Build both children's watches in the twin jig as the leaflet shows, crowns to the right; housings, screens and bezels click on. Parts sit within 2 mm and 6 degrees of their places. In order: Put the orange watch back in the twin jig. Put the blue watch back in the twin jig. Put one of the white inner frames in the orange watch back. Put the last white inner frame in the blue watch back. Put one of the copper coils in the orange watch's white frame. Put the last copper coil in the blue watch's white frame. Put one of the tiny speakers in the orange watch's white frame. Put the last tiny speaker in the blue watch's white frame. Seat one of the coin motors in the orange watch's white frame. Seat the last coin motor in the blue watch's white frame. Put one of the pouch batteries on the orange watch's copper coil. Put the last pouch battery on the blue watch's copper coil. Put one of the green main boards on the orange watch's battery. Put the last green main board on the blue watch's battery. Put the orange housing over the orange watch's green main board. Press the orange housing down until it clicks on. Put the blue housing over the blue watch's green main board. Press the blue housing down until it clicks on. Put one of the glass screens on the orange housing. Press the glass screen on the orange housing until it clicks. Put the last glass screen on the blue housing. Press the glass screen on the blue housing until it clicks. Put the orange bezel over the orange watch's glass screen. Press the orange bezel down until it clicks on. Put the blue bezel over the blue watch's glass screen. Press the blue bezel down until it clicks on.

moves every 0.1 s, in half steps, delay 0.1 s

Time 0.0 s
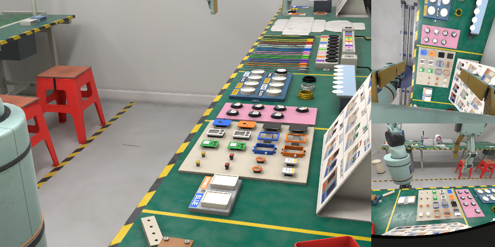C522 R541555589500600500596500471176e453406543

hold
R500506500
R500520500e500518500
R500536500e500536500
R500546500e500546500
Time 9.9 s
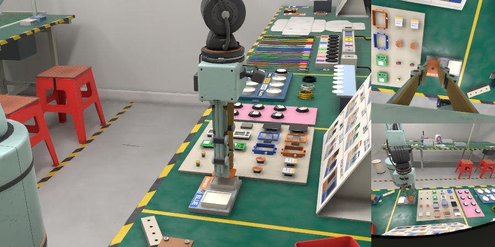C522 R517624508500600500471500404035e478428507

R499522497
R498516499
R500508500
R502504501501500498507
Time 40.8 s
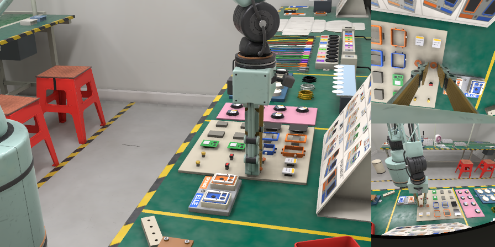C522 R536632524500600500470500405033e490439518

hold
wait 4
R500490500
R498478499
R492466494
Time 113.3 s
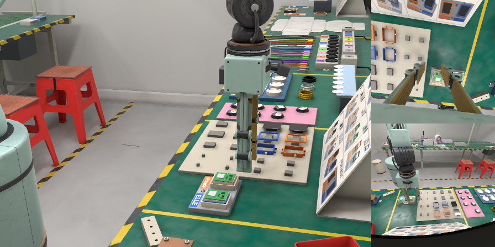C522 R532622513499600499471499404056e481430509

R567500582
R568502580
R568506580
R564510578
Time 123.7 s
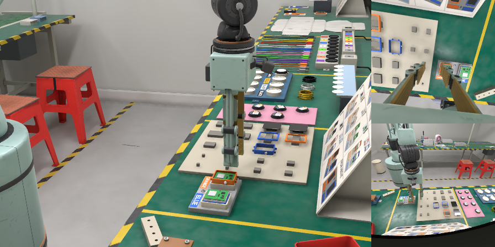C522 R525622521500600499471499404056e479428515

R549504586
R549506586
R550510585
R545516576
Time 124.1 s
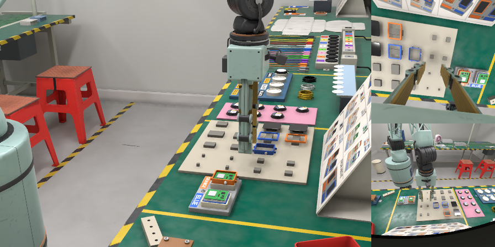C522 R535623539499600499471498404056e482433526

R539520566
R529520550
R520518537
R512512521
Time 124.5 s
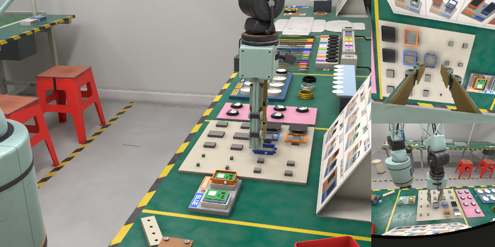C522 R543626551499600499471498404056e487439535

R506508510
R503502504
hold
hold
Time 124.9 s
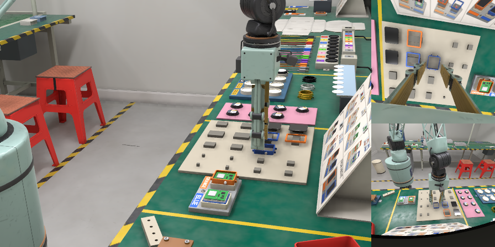C522 R544628553500600500471500404056e488441537

hold
hold
R500510500
R500518500
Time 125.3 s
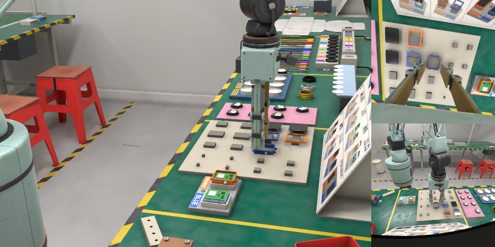C522 R544628553500600500471500404056e488440537

R500520500
R497514501
hold
R500504500
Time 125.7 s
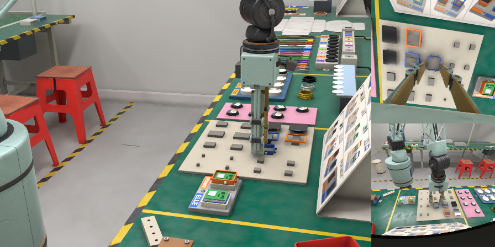C522 R544631554500600500471500404056e490443537

hold
R500502500500500500486
hold
hold
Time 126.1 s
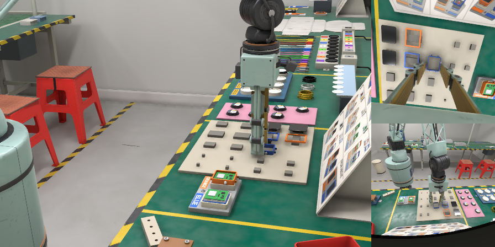C522 R544632554500600500471500404055e490443538

hold
R500500500500500500495
hold
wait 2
R500490500
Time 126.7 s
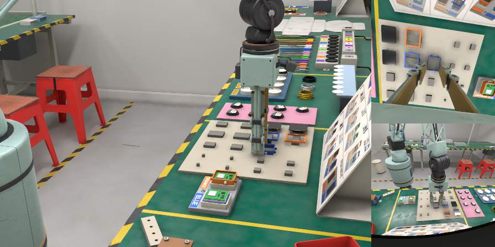C522 R544632554500600500471500404044e490443538

R499478497
R495462488
R487456476
R474462454
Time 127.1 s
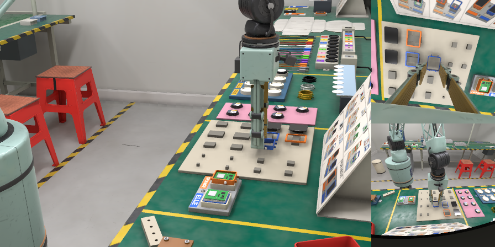C522 R543626552501600500471500404044e488440536

R465474436
R456486418
R448494406
R445500399
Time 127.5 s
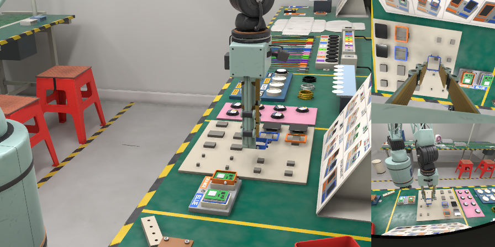C522 R535621538501600501471501404044e482432527

R444502401
R444500401
R444500401
R446500402
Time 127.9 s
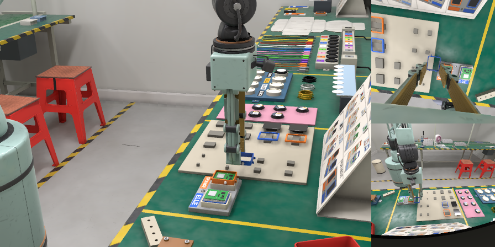C522 R523621517501600502471502404044e478428514

R445500404
R450504411
R457506421
R467510439
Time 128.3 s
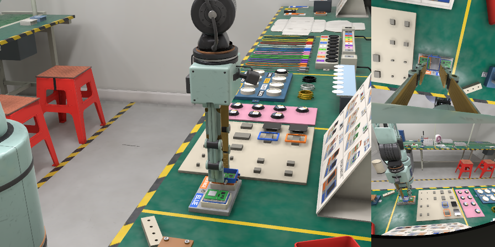C522 R513622497501600502471502404044e475425500

R476510457
R487510476
R495508488
R498504495
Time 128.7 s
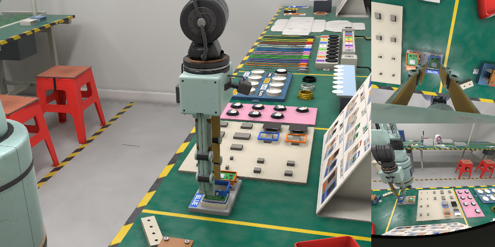C522 R508623489500600501471501404044e475425493

hold
R500500500
hold
hold
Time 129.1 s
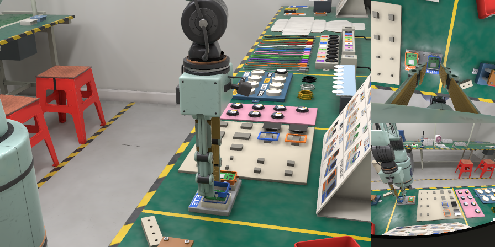C522 R508624489500600500471500404044e475426493

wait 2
R500508500
R500514500
R502516501
R500510500
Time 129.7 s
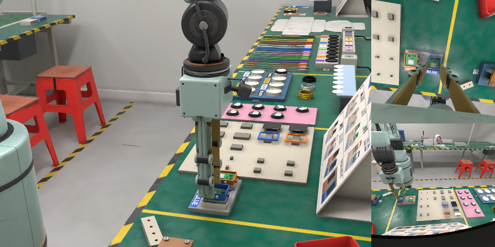C522 R508625489500600500471500404044e477427492

R500506500
R500502500500500500510
R500500500500500500507
hold
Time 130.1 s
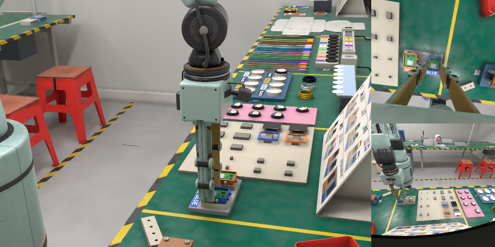C522 R508627489500600500471500404044e478428492

hold
hold
hold
R505492498
R511482496
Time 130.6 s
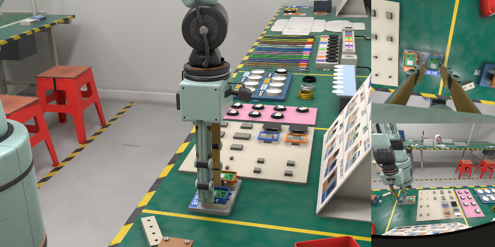C522 R508627489500600500471500404051e478428492

R515484496
R516492495
R511500496
hold
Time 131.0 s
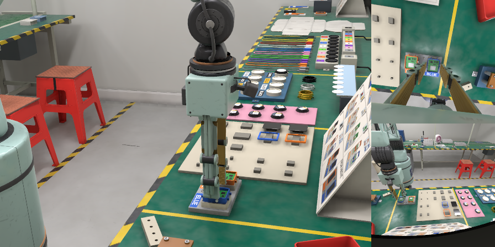C522 R511624488500600500471500404051e477427492

hold
R500500500500500500484
hold
hold
hold
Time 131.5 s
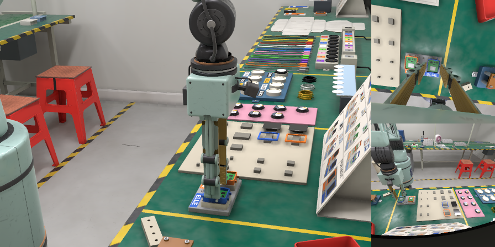C522 R511624488500600500471500404048e477427492

hold
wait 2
R500504500
R500508500
R500512500
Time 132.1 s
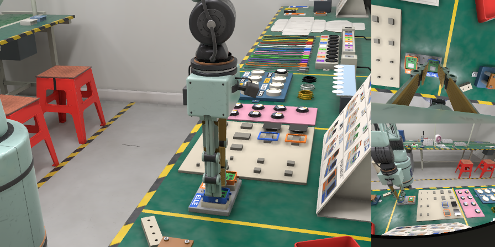C522 R511624488500600500471500404035e477427492

R500514500
R500516500
R502520501
R502522501
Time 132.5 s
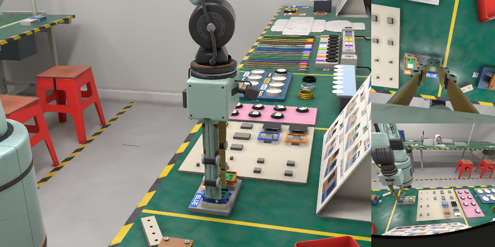C522 R511626488500600500471500404035e478428492

hold
R500522500501500498497
R500522500500500500496
R500522500500500500509
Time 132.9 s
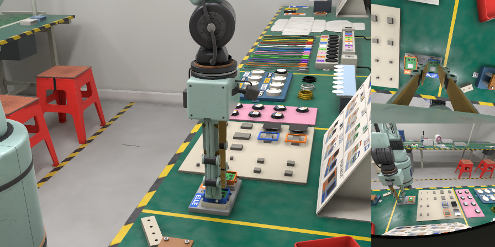C522 R511626488500600500471500404035e478428492

hold
hold
hold
hold
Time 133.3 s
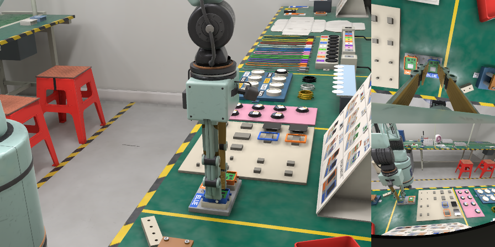C522 R511626488500600500471500404035e478428492

hold
R500500500
R502484501500500500518
R505480512
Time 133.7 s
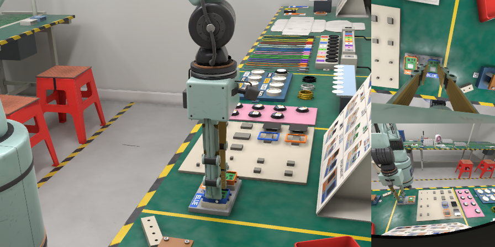C522 R511625488500600500471500404035e478428492

R512482526
R521490548
R529492568
R537496587
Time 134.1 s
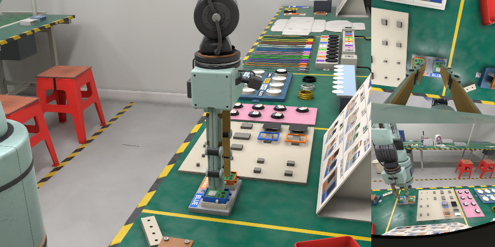C522 R514622495500600500471500404053e476426496

R542500601
R544502606
R545502607
R544500606
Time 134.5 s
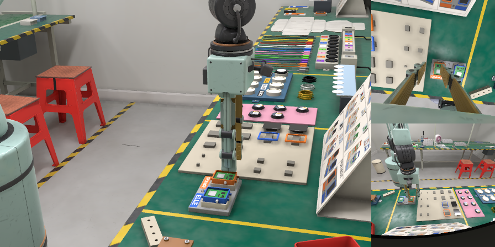C522 R523622516500600498471498404053e478428511

R545500607
R545500607
R545500607
R545500607
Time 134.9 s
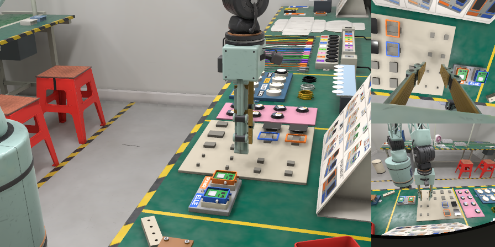C522 R533622538499600498471498404053e481431526

R545502607
R545502607
R545500607
R545504607
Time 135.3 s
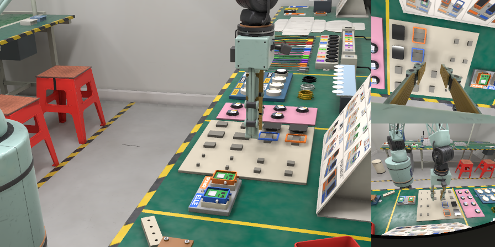C522 R542622560499600498471498404053e483436539

R544508604
R542514596
R537520583
R527522562
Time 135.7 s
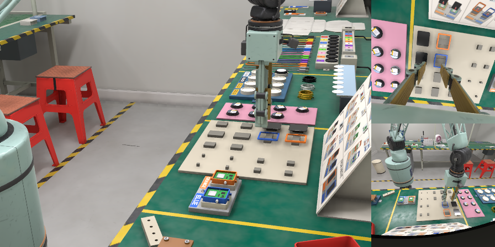C522 R551624581499600498471498404053e486444552

R520520545
R514512527
R508508515
hold
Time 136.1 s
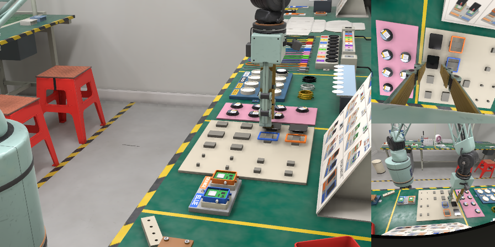C522 R555627589500600499471499404053e489450558

hold
hold
hold
hold
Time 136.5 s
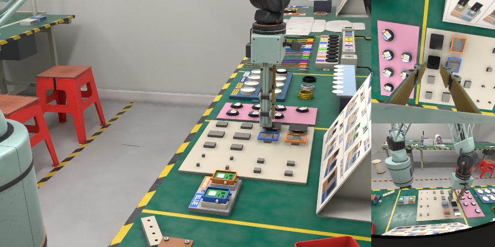C522 R555628590500600500471500404053e489450558

R500508500
R500516500
R500518500
R500514500
hold
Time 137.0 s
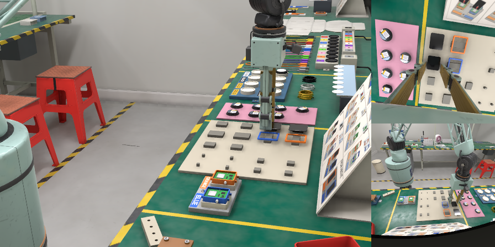C522 R555630590500600500471500404053e490451559

R500504500
hold
R500500500500500500489
hold
hold
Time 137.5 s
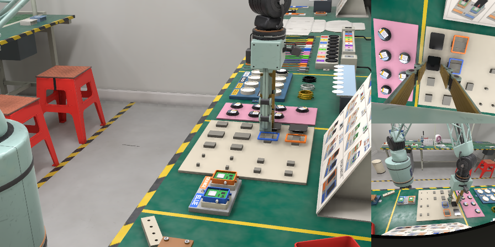C522 R555631590500600500471500404053e491452559

hold
hold
R500500500500500500497
R500500500500500500497
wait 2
R500490500
R500478500
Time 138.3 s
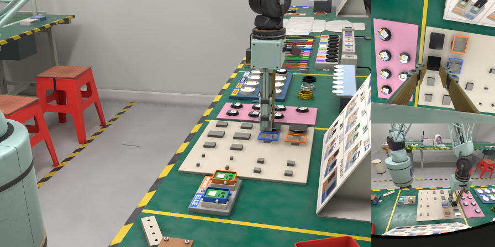C522 R555631590500600500471500404044e491452559

R495466491
R487464476
R477468455
R468476438
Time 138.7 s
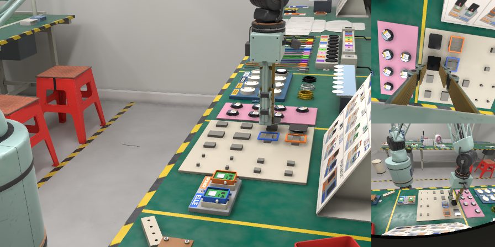C522 R554625588500600500471500404044e488447556

R461490421
R457496412
R455500406
R453500405
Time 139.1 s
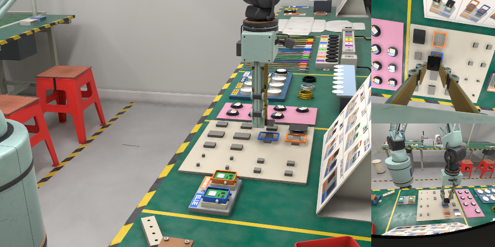C522 R546622572501600501471501404044e484440547

R451500405
R453500405
R453500405
R453500405
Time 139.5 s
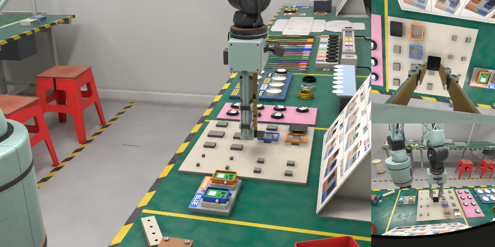C522 R536622552501600502471502404044e481434535

R451500405
R453500405
R453500405
R453500405
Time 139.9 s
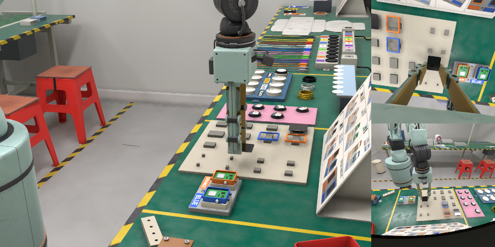C522 R526622533501600502471502404044e479429523

R457502414
R463502426
R472506444
R480510459
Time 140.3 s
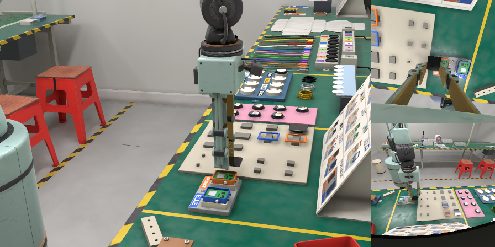C522 R517622515501600502471502404044e477426511

R489510477
R493508488
hold
R501502498497500501500
